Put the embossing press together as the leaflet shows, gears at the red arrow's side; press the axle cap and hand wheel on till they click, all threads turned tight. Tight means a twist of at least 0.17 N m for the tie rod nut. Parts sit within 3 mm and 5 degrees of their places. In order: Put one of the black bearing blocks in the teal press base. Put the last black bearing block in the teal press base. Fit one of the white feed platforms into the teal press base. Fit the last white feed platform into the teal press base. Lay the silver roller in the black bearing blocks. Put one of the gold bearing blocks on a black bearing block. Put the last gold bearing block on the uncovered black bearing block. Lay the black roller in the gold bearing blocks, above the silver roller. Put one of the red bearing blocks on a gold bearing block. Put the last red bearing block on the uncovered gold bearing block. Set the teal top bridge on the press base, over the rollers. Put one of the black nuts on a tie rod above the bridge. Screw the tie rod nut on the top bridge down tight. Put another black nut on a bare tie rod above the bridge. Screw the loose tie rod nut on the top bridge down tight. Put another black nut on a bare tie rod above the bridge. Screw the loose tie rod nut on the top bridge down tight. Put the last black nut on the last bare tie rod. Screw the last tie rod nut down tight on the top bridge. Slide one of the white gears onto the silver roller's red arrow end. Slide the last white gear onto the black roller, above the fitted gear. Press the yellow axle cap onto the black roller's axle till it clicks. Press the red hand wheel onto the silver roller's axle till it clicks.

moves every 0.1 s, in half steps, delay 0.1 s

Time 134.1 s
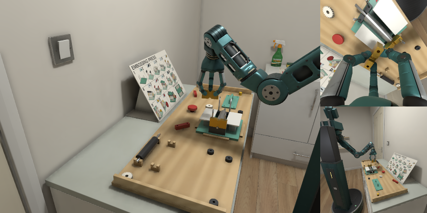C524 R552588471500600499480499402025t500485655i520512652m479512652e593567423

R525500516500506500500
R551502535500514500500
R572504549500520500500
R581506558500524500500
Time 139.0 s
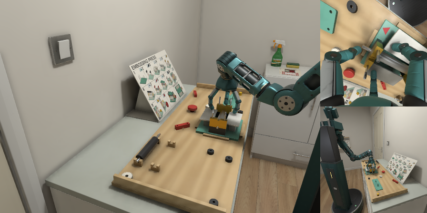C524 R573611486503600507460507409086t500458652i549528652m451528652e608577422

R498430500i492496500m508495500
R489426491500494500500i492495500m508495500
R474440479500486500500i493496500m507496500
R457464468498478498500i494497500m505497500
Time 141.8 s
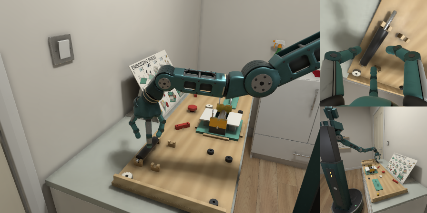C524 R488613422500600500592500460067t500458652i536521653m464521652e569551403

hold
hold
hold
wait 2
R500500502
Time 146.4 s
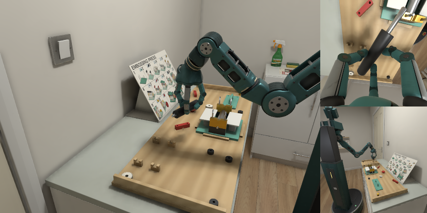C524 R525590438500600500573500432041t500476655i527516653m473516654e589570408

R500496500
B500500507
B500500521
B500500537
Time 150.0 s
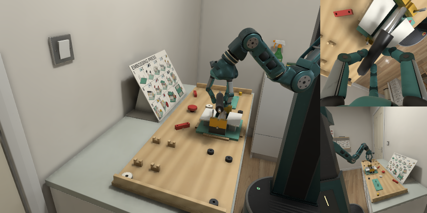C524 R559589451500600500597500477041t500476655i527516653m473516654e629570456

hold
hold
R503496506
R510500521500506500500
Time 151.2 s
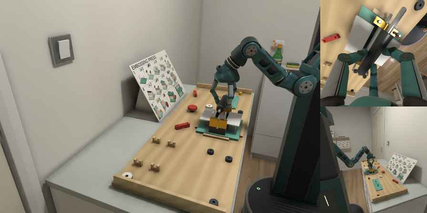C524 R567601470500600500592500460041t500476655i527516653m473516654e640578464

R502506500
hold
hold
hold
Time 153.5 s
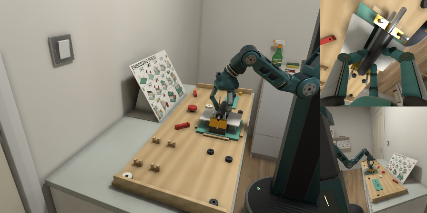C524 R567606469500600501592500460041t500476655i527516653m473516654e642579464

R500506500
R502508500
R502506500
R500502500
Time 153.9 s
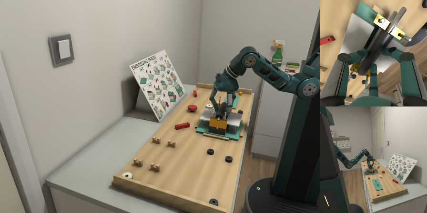C524 R567608469500600501592500460041t500476655i527516653m473516654e643580464

R500500500
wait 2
Rt500505498i498499500m502499499
Rt500502500i499500500m501500500
R500500500t500500499i501500500m499500500
Rt500500499
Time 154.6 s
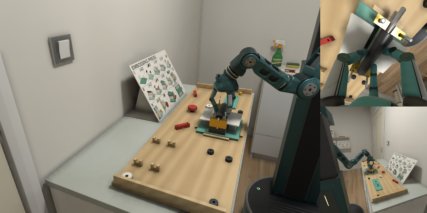C524 R567608469500600501592500460043t500474655i528516653m472516654e643580464

Rt500500499i502501500m498501500
Rt500499500i502501500m497501500
Rt500495499i505503499m495503499
Rt500487498i510506499m491505499
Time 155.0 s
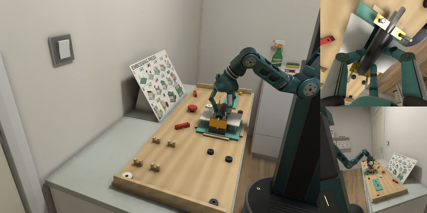C524 R567608469500600501592500460049t500471655i530517653m470518654e643580464

Rt500485498i515508499m487508499
Rt500490498i509505499m492505499
Rt500496499i503502500m498501500
Ri497499500m503498500
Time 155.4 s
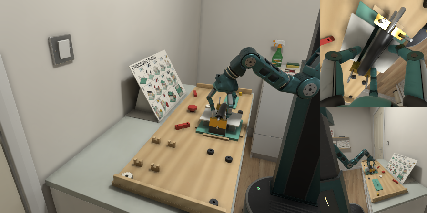C524 R567608469500600501592501460075t500458653i542524652m459523653e643580464

Ri496498500m504498500
Rt500501500i496497500
hold
hold
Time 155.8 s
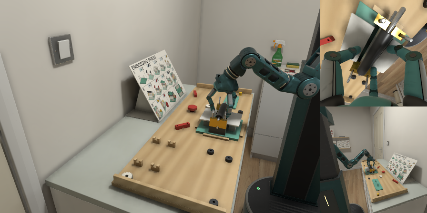C524 R567608469500600501592500460068t500458652i537521652m463521653e643580464

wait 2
R500496500
R500486500
R500470502
R499454514500504498500
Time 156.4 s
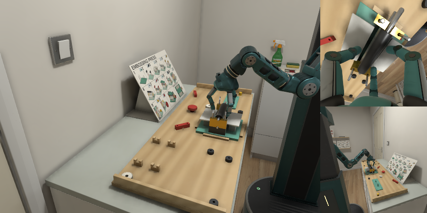C524 R567605470500600501592501460068t500458652i537521652m463521653e642579464

R497446530500510498500
R493452554500516500500
R489464575500522500500
R487480589500526500500
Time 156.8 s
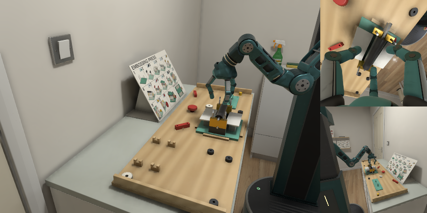C524 R566595481500600501587500450068t500458652i537521652m463521653e635575468

R489496593500528500500
R489508595500528500500
R487516593500528500500
R487526591500528500500
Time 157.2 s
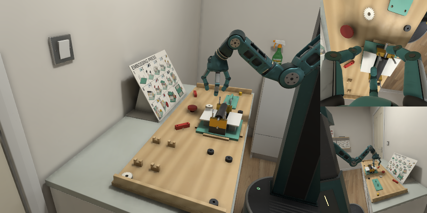C524 R563596502501600500574499433068t500458652i537521652m463521653e631571477

R490532587502526500500
R491530575502522502500
R493524556502516502500
R497514530502510500500
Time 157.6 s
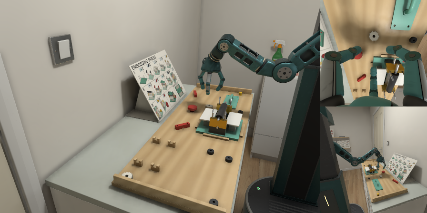C524 R561603518501600499562499421068t500458652i537521652m463521653e629568484

hold
hold
hold
hold
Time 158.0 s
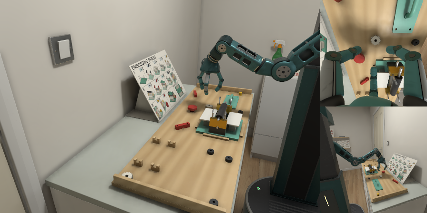C524 R560603519501600500560500420068t500458652i537521652m463521653e629568484

B506500500
B516500499
B528500498
B538500497
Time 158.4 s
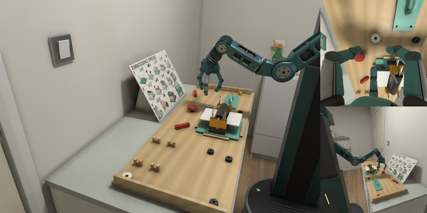C524 R559603516500600500560500420068t500458652i537521652m463521653e628568481

B547500497
B554500496
B560500495
B563500495
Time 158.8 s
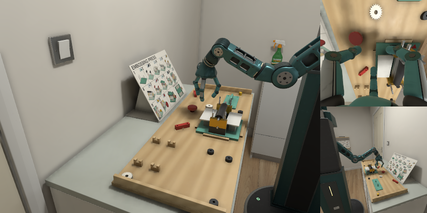C524 R549603493500600500559500419068t500458652i537521652m463521653e618568457

B565500495
B564499495
B562499495
B557500497
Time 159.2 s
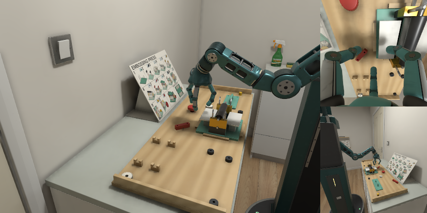C524 R540603472501600500558500418068t500458652i537521652m463521653e609568438

B550500498
B542500497
B533500498
B522500499
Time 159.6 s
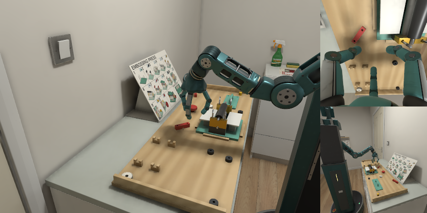C524 R532603454501600501557500418068t500458652i537521652m463521653e600568418

B510500499
hold
hold
hold
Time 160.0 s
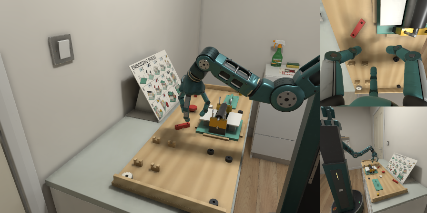C524 R530603451501600500557500418068t500458652i537521652m463521653e597568413

hold
hold
hold
hold
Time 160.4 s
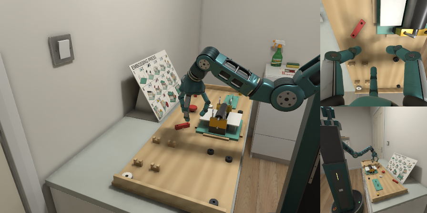C524 R530603451501600500557500418068t500458652i537521652m463521653e598568413

hold
hold
R492510521500508500500t500501500m501499500
R484522545500514500500t500505500i496498500m504497500
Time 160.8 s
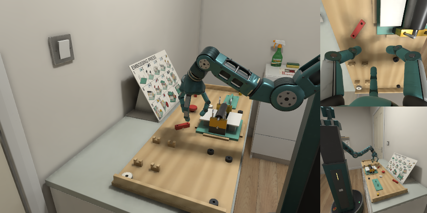C524 R530604453501600500555500417068t500458652i537521652m463521653e597567414

R478536562500520500500
R475544570500524500500i496498500m504498500
R480546558500520502500t500505499i494496499m507496499
R486540539502512502500t500501500i498499500m501499500
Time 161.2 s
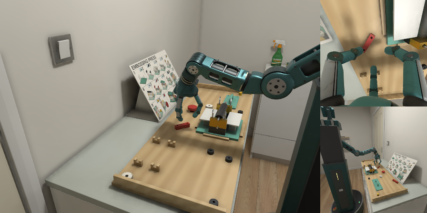C524 R525612465501600499543499410059t500463652i533519652m467519653e592561420

R492524517502506502500t500499500
R498506504
Rt500499500
hold
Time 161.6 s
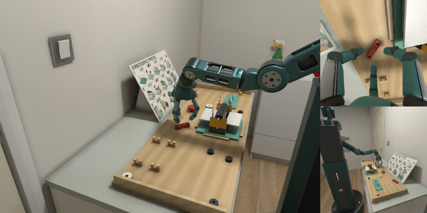C524 R524616469500600500539500408056t500463652i531518652m468518653e590556423

R500502500
R500514500
R502526500
R502534500
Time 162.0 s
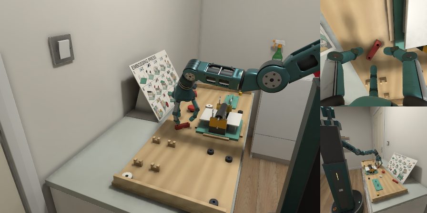C524 R524619469500600500539500408056t500463652i531518652m468518653e590556423

R502538500
R500530500
R500520500
R500510498
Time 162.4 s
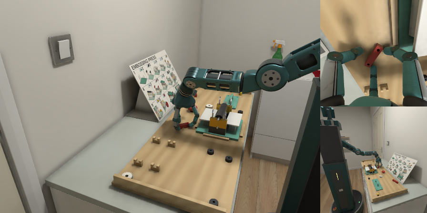C524 R524625469500600500539500408056t500463652i531518652m468518653e589555423

hold
hold
R500500500
hold
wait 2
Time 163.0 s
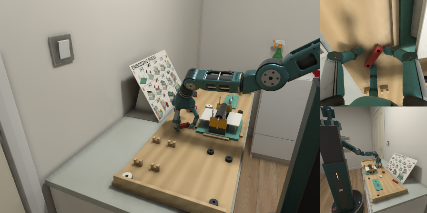C524 R524626469500600500539500408056t500463652i531518652m468518653e589555423

hold
Rt500508503i492495501m508495501
hold
Rt500508503i492495500m509495500
Rt500509501i494496499m507496499
Rt500509501
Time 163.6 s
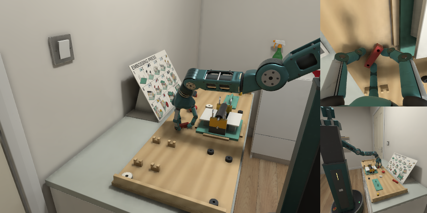C524 R524626469500600500539500408040t500470656i524514653m476514653e589555423

Rt500510501
Rt500511500
Rt500513498
hold
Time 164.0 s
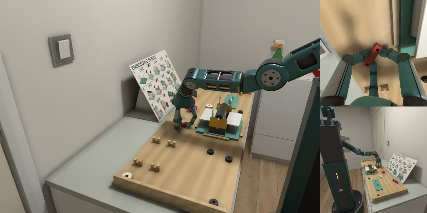C524 R524625469500600500539501408027t500482657i521512652m480512653e589555423

hold
hold
R504486498i498499500
R508466499498502500500
R518442506500508500500m501499499
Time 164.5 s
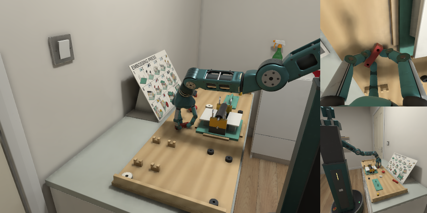C524 R524623469500600500539500408027t500483657i521512653m479512653e590557423

R535428513500516500500i497498500
R554430519500526500500
R568440525500532498500
R572452527500534498500
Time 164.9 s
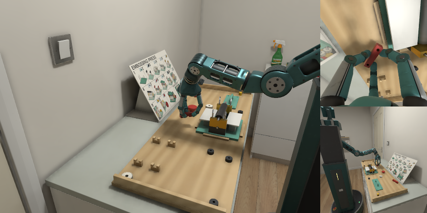C524 R533609472499600501525501403026t500483657i520512653m479512652e596563423

R574460527498536498500
R576462527498538498500
R576462527500536498500
R576464527500536498500
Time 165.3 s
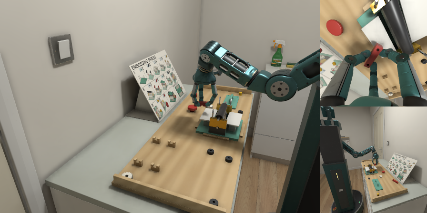C524 R547601477499600500502500400026t500483657i520512654m479512652e600565425

R576468527500538498500
R574476527500536498500
R572484527500534498500
R558496522500528498500
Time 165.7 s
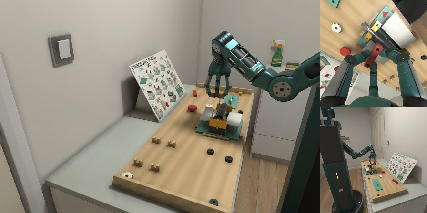C524 R566594484500600501471501404026t500483657i520512654m479512652e606567429

R543506516500520498500
R523506508500512498500
hold
hold
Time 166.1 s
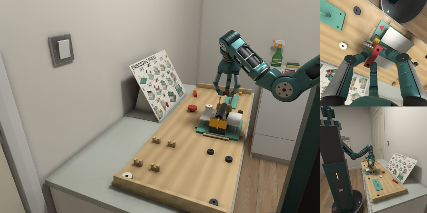C524 R574594486500600501459501409026t500483657i520512654m479512652e609568431

hold
hold
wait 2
R500500502
hold
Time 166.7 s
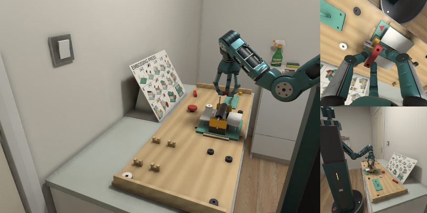C524 R573594486501600501459501409026t500483657i520512654m479512652e608568431

hold
hold
R498506498500500496500
R496512496501498494500
R498512498500498496500
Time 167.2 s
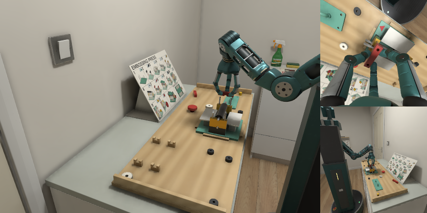C524 R573595487502600501459501409026t500483657i520512654m479512652e608568430

R500512500
R500510500
R500510500
hold
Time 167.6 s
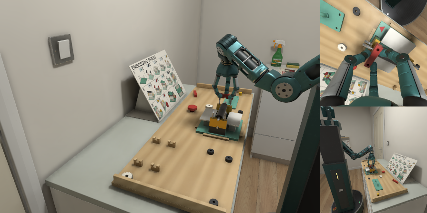C524 R573597486504600501460502408026t500483657i520512654m479512652e608569430

R500502500
hold
hold
R500518500
